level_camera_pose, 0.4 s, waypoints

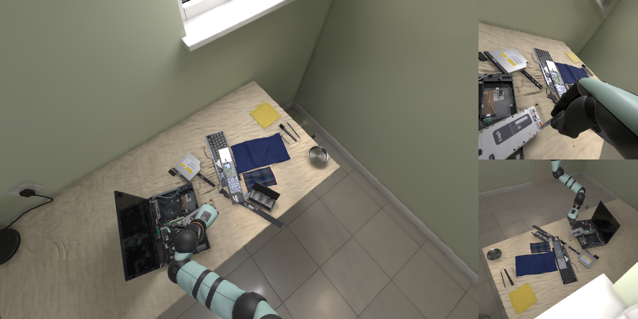R -148 883 96, -5 100 1, 44 1 90, 0, tips 15 38 124, 21 54 125, 5 51 124, -12 43 55, -28 40 51. Base. Camera 1777, 0 93 38, 100 0 0
R463721274495600501544501590000t500500500i500500500m500500500r500500500l500500500 B500500500

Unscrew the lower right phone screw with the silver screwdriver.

R464723274492600497561507579000t501509497i499490496r500499501
